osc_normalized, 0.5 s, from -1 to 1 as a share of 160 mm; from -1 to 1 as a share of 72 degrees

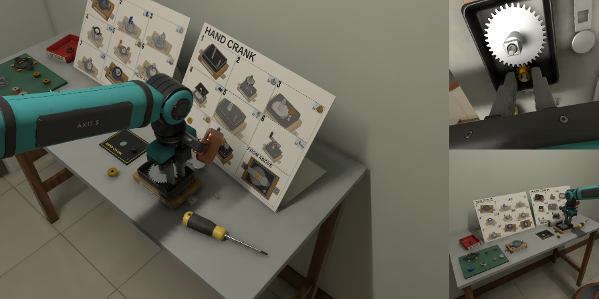R 562 149 857, 0 0 -100, 94 34 0, 22. Base. Camera 346 -488 1602, 34 62 -71, 88 -48 0

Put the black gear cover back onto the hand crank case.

[-0.061, 0.251, 0.309, 0.031, -0.129, 0.278, 0.55, 0.000, 0.000, 0.000]
